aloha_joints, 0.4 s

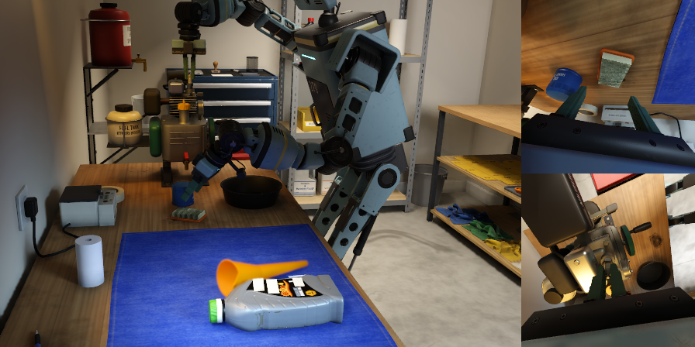R joints 143 -6 -128 53 -39 83 142, 565 6 1137, 0 0 -100, -99 14 0, 10. L joints 45 34 -1 83 50 -78 150, 591 421 858, 50 -26 -82, 45 89 0, 75. Torso joints 459. Base. Camera 685 1890 1353, -19 -94 -29, -98 19 2
[0.781, 0.596, -0.014, 1.440, 0.873, -1.362, 2.625, 0.68, 2.493, -0.101, -2.227, 0.928, -0.689, 1.448, 2.478, 0.09, 0.459, 0.000, 0.000, 0.000]

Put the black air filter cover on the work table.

[0.781, 0.596, -0.014, 1.438, 0.873, -1.362, 2.624, 0.68, 2.508, -0.113, -2.261, 0.923, -0.656, 1.435, 2.704, 0.00, 0.459, 0.000, 0.000, 0.000]
